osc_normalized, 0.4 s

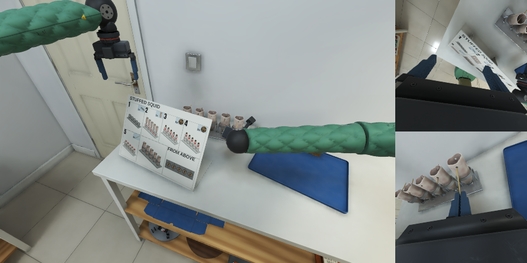R 767 -171 117, 83 -14 -54, -33 -90 -28, 2. L 806 299 374, 0 0 -100, 0 -100 0, 110. Base. Camera 150 1 633, 77 0 -63, 0 -100 0

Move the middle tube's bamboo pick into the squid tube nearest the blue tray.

[0.089, -0.036, -0.002, 0.000, 0.000, 0.000, 1.00, 0.000, 0.000, 0.000, 0.000, 0.000, 0.000, -1.00, 0.000, 0.000, 0.000]
